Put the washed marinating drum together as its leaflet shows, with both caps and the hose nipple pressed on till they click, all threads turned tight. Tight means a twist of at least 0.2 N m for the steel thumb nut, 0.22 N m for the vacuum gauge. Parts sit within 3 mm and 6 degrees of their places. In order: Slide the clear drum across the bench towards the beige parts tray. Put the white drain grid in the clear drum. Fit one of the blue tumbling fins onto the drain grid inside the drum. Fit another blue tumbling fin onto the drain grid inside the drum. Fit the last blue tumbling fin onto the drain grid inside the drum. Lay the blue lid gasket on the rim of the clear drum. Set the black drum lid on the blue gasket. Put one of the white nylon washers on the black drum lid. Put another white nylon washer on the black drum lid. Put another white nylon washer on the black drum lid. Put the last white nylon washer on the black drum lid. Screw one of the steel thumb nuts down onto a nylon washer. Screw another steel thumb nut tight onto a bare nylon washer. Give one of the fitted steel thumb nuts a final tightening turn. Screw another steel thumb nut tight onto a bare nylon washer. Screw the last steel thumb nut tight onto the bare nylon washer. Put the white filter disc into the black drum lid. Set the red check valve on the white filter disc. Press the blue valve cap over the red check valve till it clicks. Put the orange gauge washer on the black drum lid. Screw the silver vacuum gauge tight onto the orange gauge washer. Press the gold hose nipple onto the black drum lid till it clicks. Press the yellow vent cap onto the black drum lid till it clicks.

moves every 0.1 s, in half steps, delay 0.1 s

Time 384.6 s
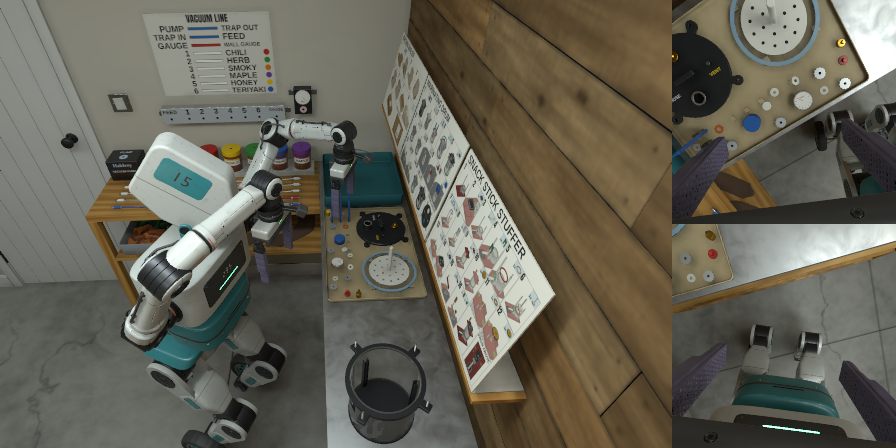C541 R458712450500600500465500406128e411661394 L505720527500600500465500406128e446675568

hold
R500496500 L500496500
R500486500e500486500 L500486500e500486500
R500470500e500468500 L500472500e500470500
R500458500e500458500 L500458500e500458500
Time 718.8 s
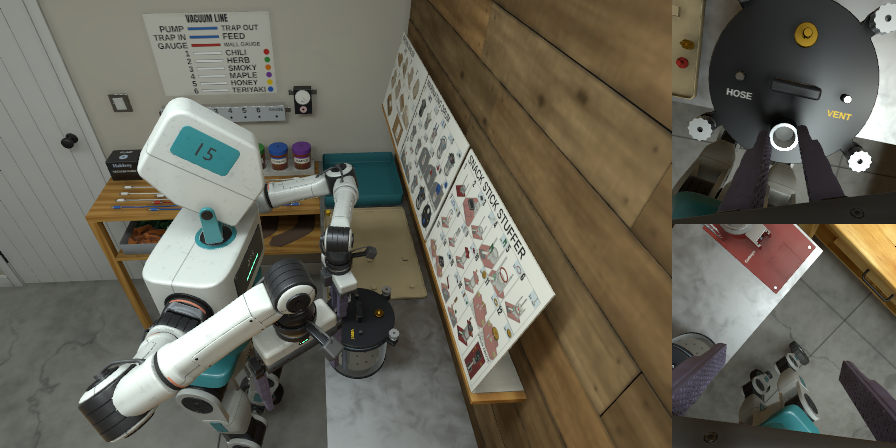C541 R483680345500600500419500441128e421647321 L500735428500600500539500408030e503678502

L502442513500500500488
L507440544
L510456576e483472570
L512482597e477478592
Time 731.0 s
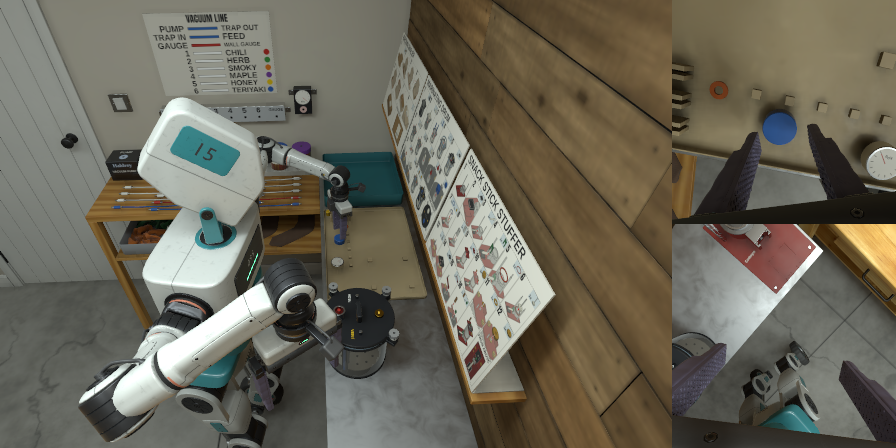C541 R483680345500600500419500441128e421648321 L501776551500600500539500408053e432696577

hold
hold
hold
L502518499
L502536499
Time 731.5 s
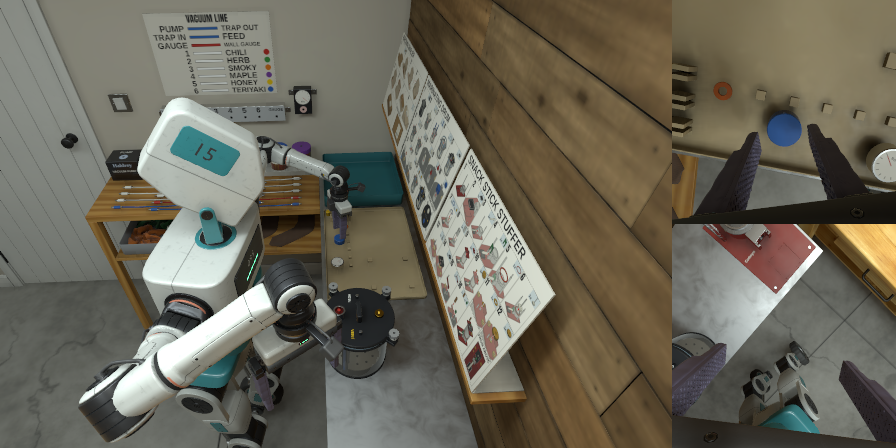C541 R483680345500600500419500441128e421648321 L501776552500600500539500408053e431696577

L500538500
L500532500
L499524498
L500516500
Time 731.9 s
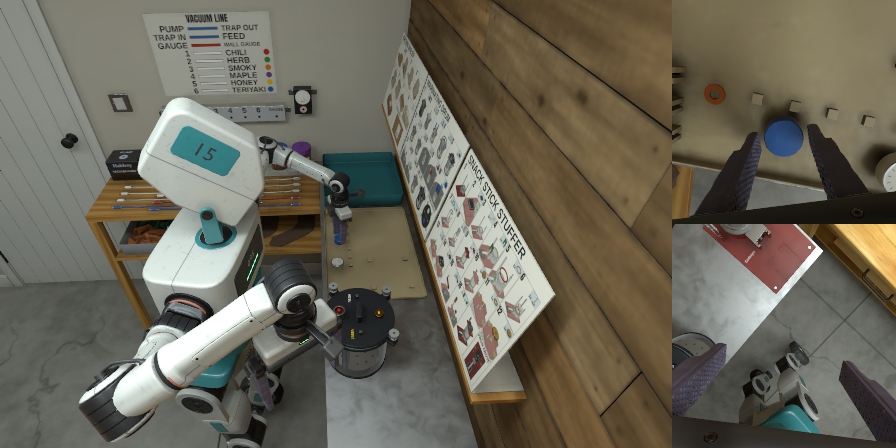C541 R483680345500600500419500441128e421648321 L501784552500600500539500408053e433696577

L500510500
L500504500
L500500500
L500500500500500500460
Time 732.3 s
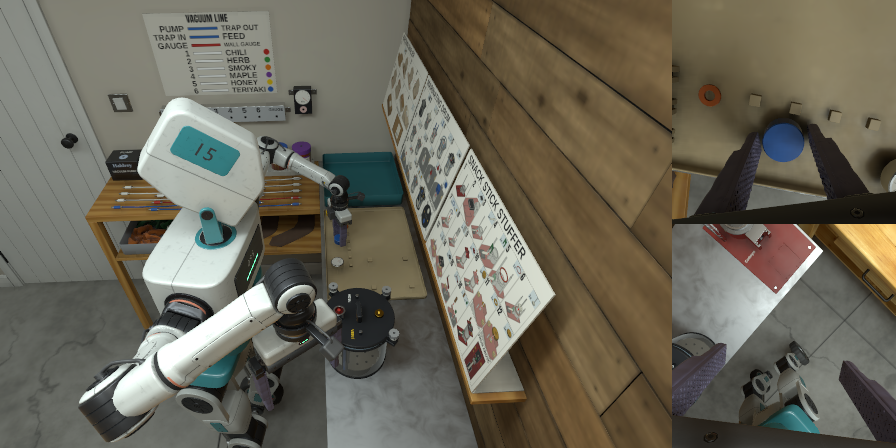C541 R483680345500600500419500441128e421648321 L501786552500600500539500408053e434696577

L500500500500500500460
L500500500500500500460
hold
L500500500500500500460
L500500500500500500490
L500500500500500500490
L500500500500500500490
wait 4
L500472497
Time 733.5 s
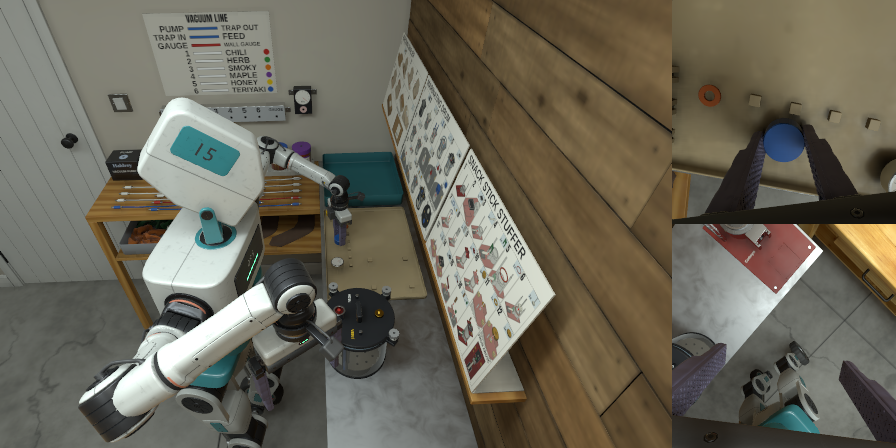C541 R483680345500600500419500441128e421648321 L501786552500600500539500408042e434696577

L500442493
L500428473
L502428450
L502434430
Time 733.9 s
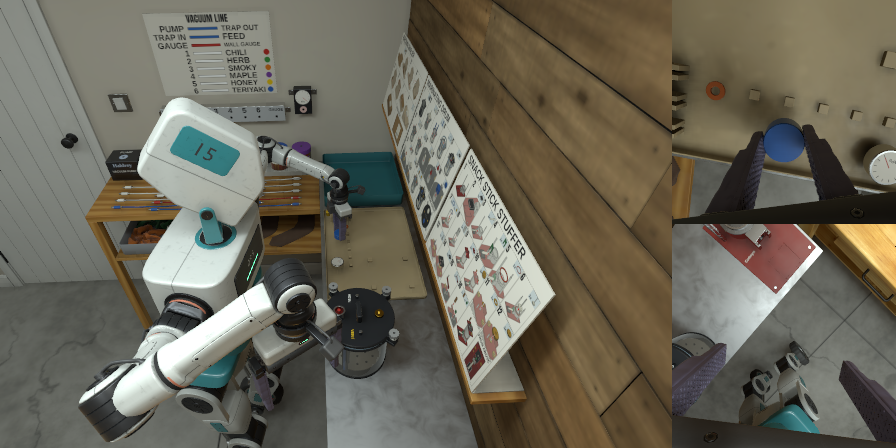C541 R483680345500600500419500441128e421648321 L501776549501600500539500408042e432696577

L502440420
L503442414
L503442414
L502442416
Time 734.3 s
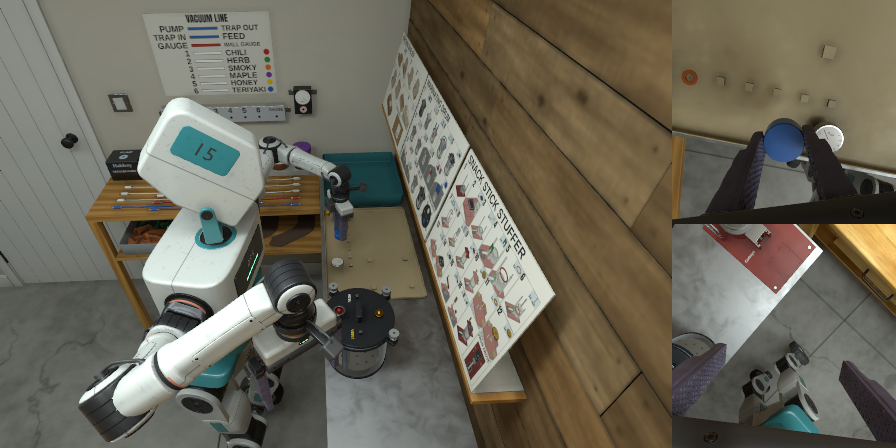C541 R483680345500600500419500441128e421647321 L502761532501600501539500408042e441696576

L502440416e573488478
Re500496500 L503440414e576480473
L502444413e579478466
L502446413e579472459
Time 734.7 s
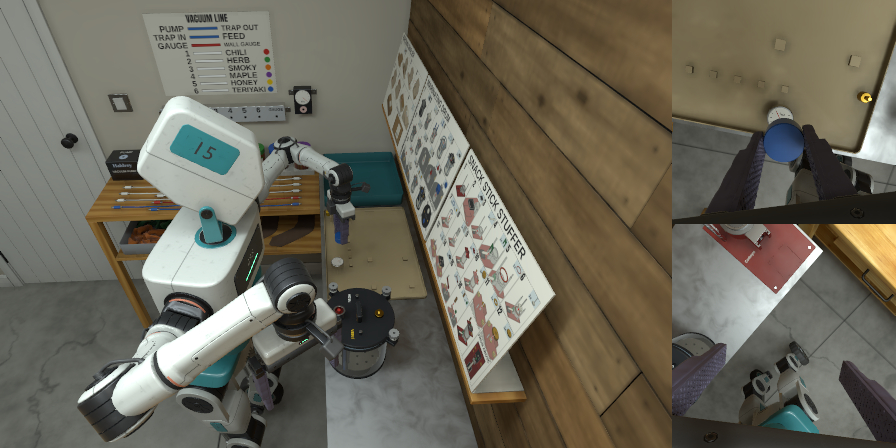C541 R483680345500600500419500441128e421647321 L503748514501600501539500408042e457694572

L502446413
L503452410
L503458407
L503464403
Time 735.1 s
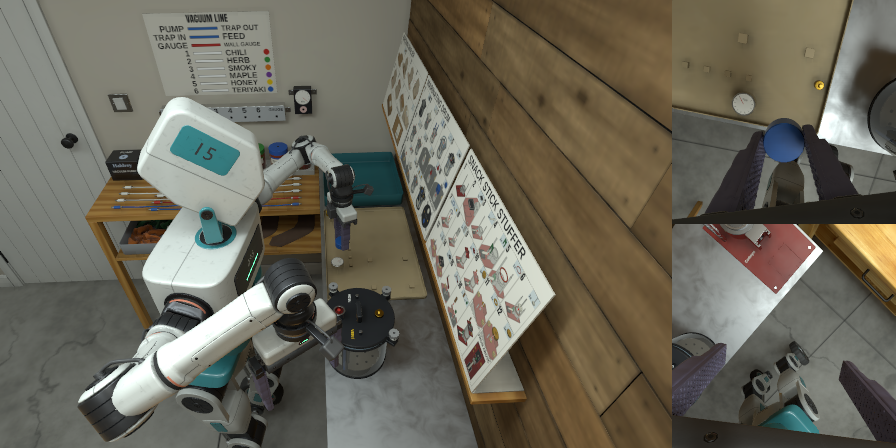C541 R483680345500600500419500441128e421647321 L503736494500600501539501408042e475687561

L503470400e564464423
L503476400
L503482400
L503490397
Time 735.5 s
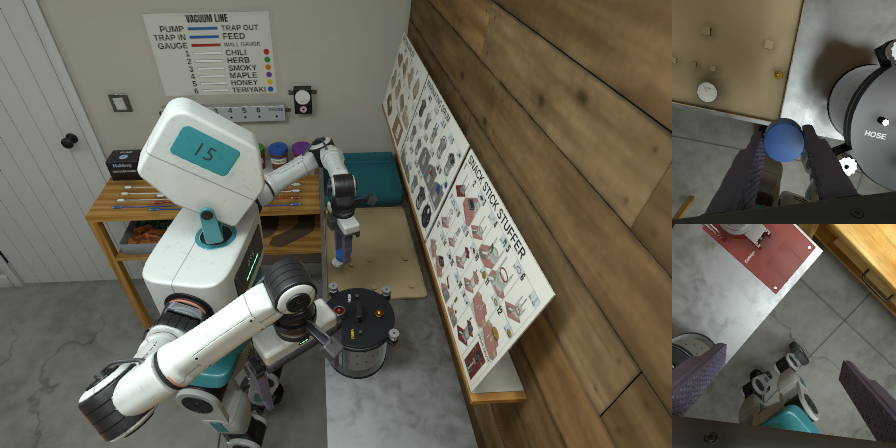C541 R483680345500600500419500441128e421647321 L504729472500600501539501408042e490679543

L503496397
L503500397
L505500399e523482408
L504500409
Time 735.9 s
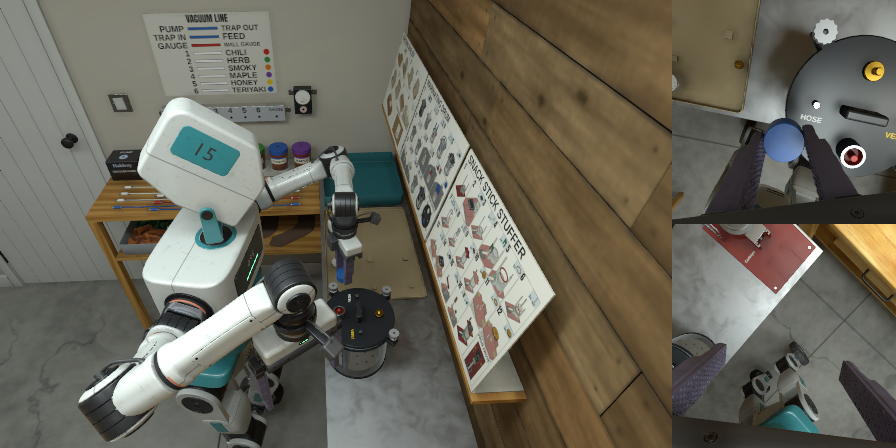C541 R483680345500600500419500441128e421647321 L504728449500600501539501408042e499676522

L504500422
L503500442
L501500460
L501500480
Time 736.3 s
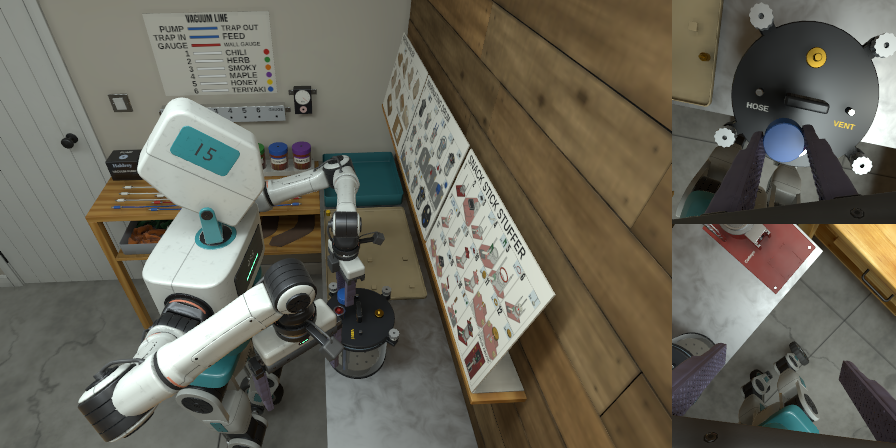C541 R483680345500600500419500441128e421647321 L505728432500600501539501408042e502673505

hold
hold
hold
L487512495
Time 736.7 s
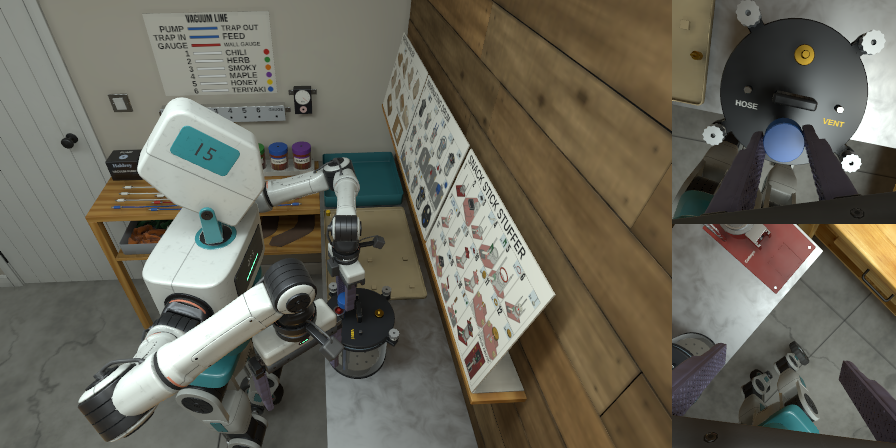C541 R483680345500600500419500441128e421647321 L505728429500600500539500408042e502673503

L476522490
L479524491
L487520495
L494512499
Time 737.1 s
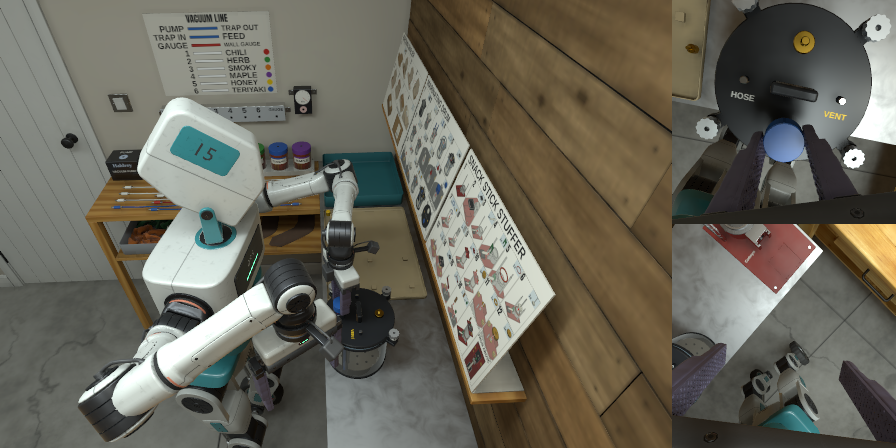C541 R483680345500600500419500441128e421647321 L501732428500600500539500408042e502675502

hold
hold
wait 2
L500502500
L500506500
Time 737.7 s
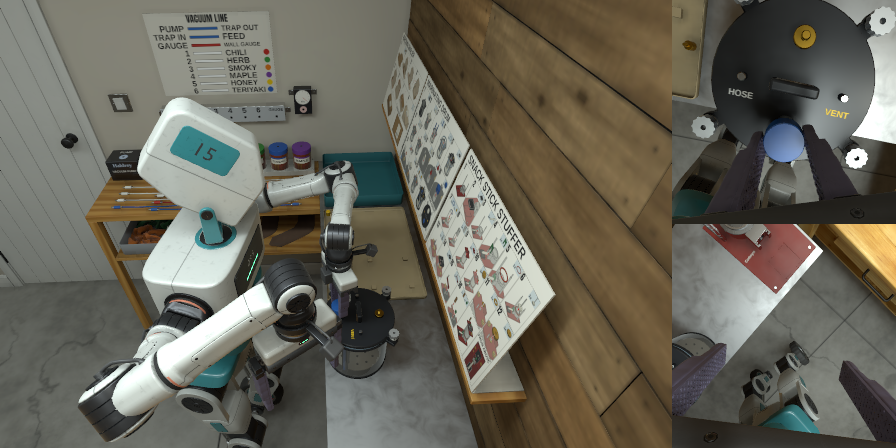C541 R483680345500600500419500441128e421647321 L501733428500600500539500408042e502675502

L498510501
L500510500
L500510500
L500510500
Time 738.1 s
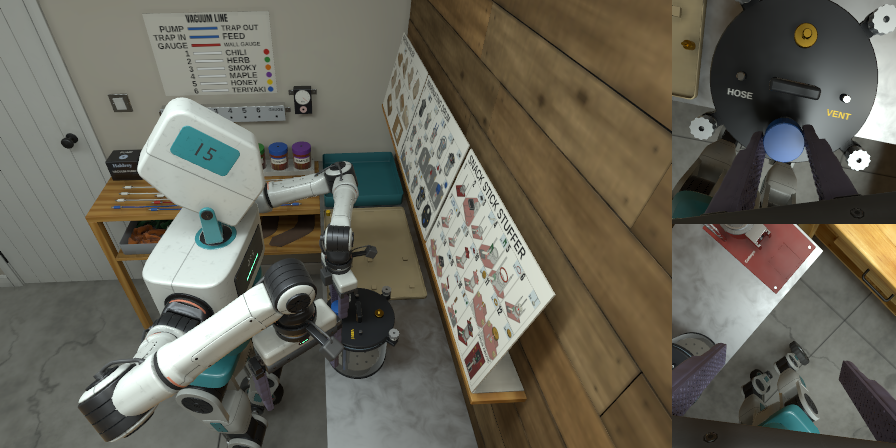C541 R483680345500600500419500441128e421647321 L501735428500600500539500408042e503676502

L500508500
L500504500
hold
hold
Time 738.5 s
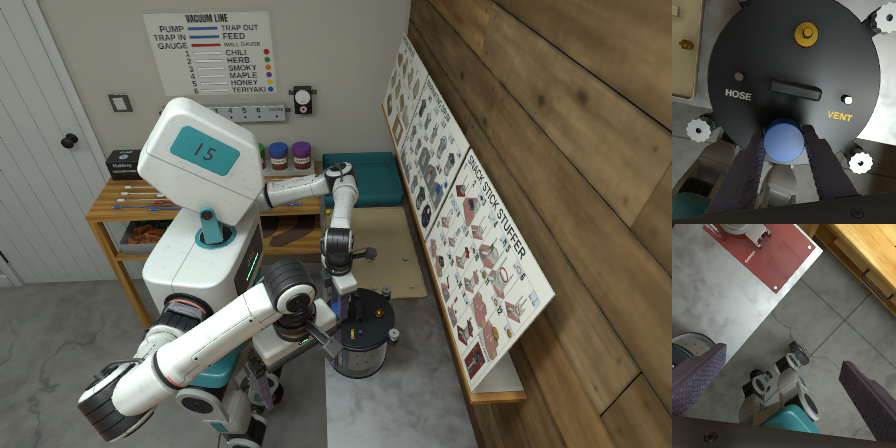C541 R483680345500600500419500441128e421647321 L501736428500600500539500408042e503677502

L500508500
L500512500
L500516500
L500520500
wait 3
L500510500
L500502500
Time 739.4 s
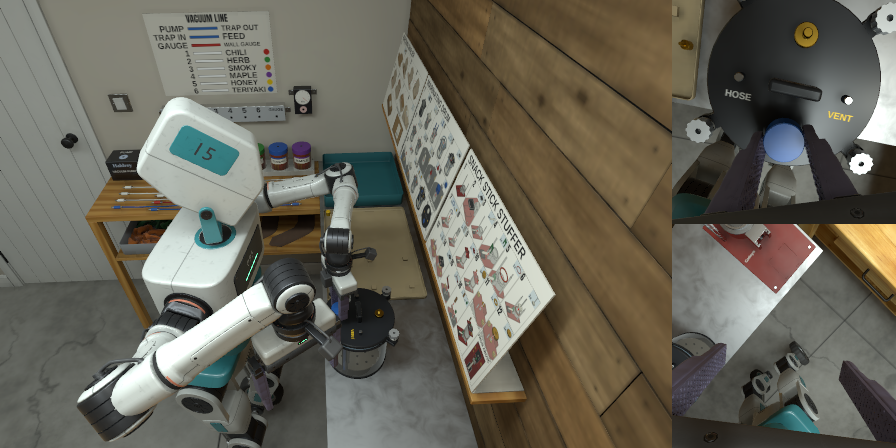C541 R483680345500600500419500441128e421647321 L501737428501600500539500408042e503677502

L500496500
L500494500
L500492500
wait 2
L500500500
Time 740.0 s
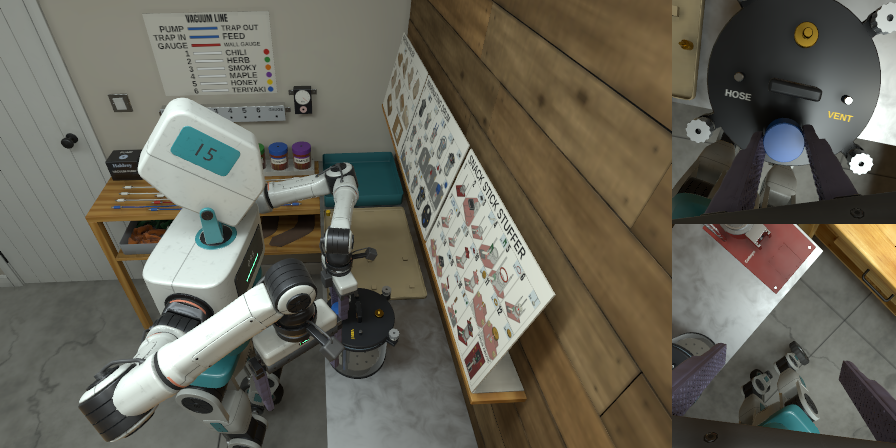C541 R484680345500600500419500441128e421647321 L501736428500600500539500408042e503677502

hold
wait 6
L500500500500500500510
hold
hold
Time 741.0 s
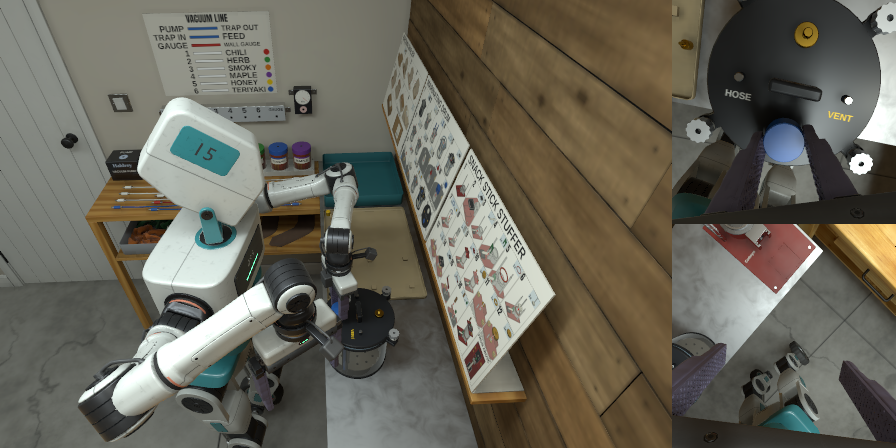C541 R483680345500600500419500441128e421647321 L501736428500600500539500408042e503677502

hold
hold
hold
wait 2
L500466503
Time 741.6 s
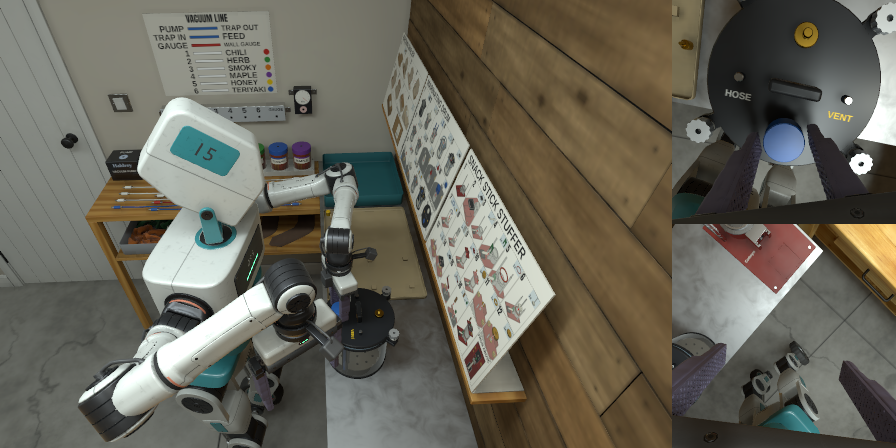C541 R483680345500600500419500441128e421647321 L501736428500600500539500408052e503677502

L500438510500500500480
L502450545
L505476584
L505492604
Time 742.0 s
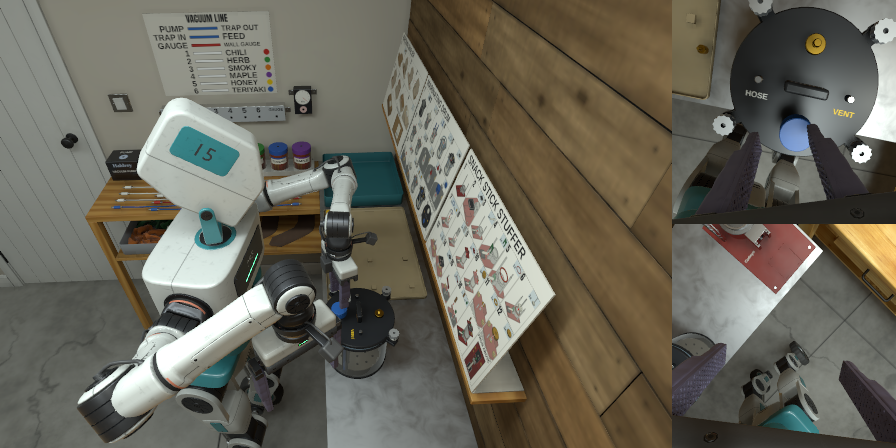C541 R483680345500600500419500441128e421647321 L501727435501600500539500408044e502673506

L504500607
L504506607
L506510609e463518600
L506518609e455520595
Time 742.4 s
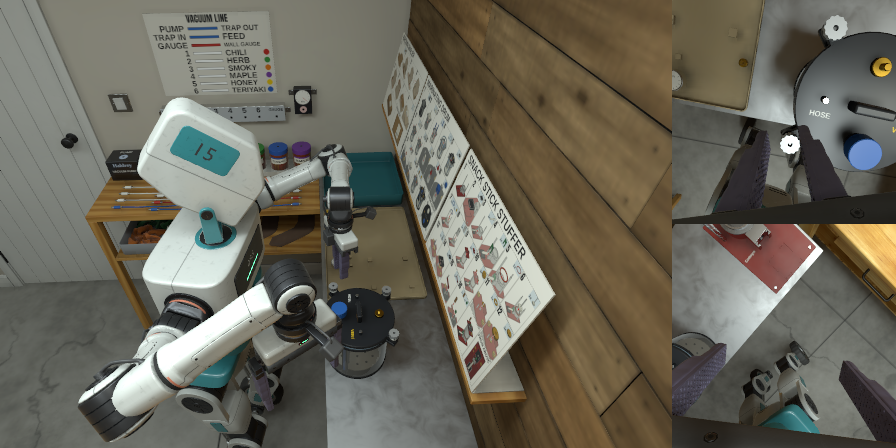C541 R483680345500600500419500441128e421647321 L502727458501600499539499408032e497677529

L504522607
L505528604
L505534601
L504538600
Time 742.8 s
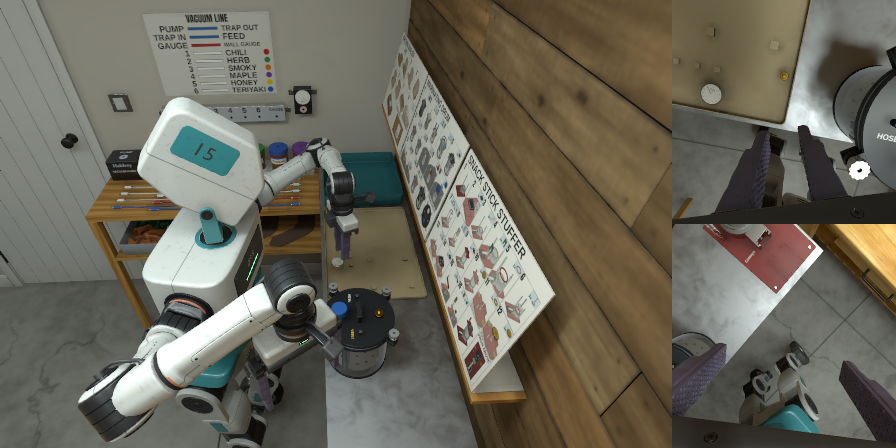C541 R483680345500600500419500441128e421647321 L503733482501600499539499408032e485683550

L504540600
L506544599
L505546597
L505546597
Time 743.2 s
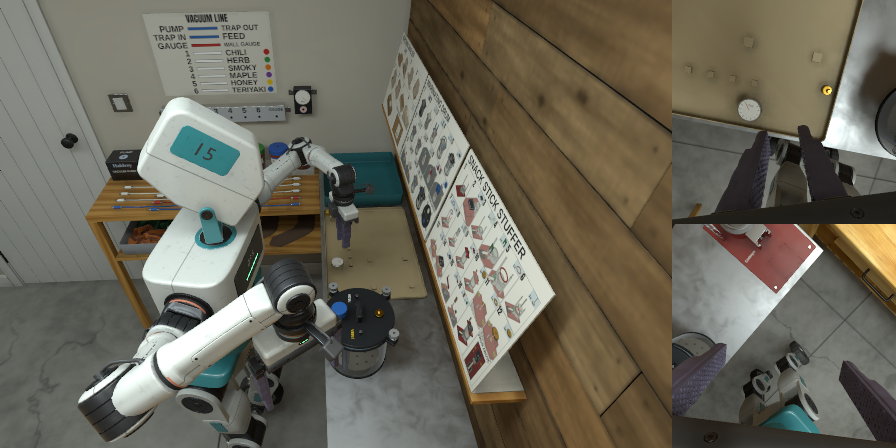C541 R483680345500600500419500441128e421647321 L504742504500600499539499408032e469691565

L505546597
L505546597
L505546597
L505546597
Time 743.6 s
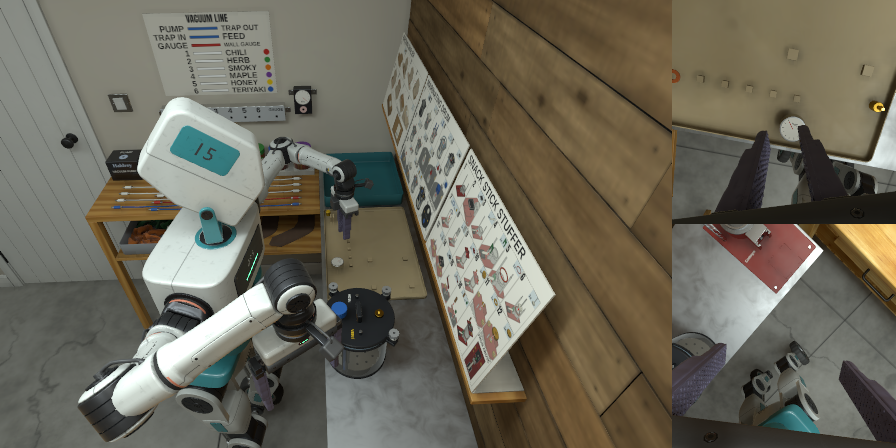C541 R483680345500600500419500441128e421647321 L505752525500600499539500408032e451695574

L506546599
L506546599
L505546597
L505546597e473504504
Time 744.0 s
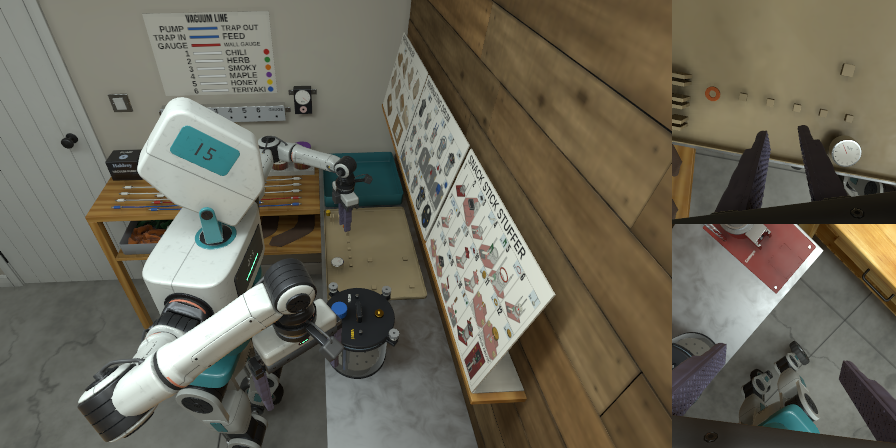C541 R483680345500600500419500441128e421647321 L506763547500600499539500408032e438696577

L505544594e482504503
L504540585e490502502
L504536575e497500502
L503528557e501500502
